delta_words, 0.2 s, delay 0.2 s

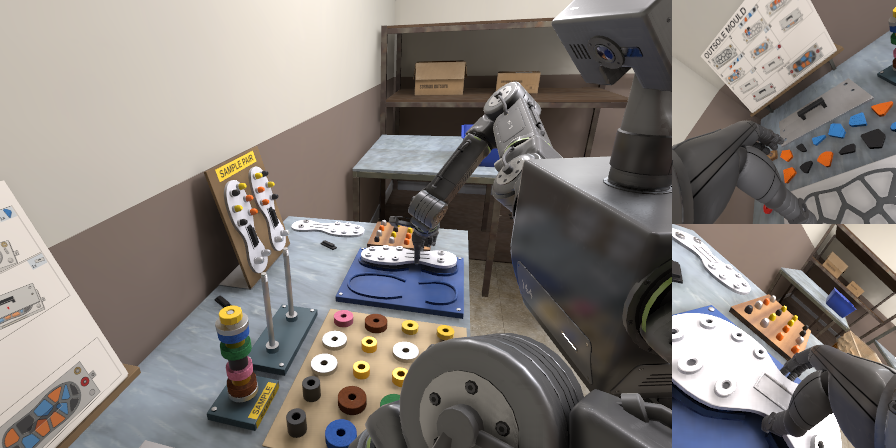R 204 526 981, -6 100 2, 26 0 97, 51, tips 11 8 105, 19 72 106, 4 71 105, -8 36 47, -18 35 42. L -28 333 151, 0 100 0, 100 0 1, 81, tips 13 10 103, 18 -89 104, 3 -90 105, -11 -90 102, -24 -88 86. Base. Camera 572, -1 40 92, 100 3 0

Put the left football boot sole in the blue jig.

R down 5 near 1 cw 1 tipright 1 close 15t505548481i500474495m500475493r500500500l500500500 L right 0
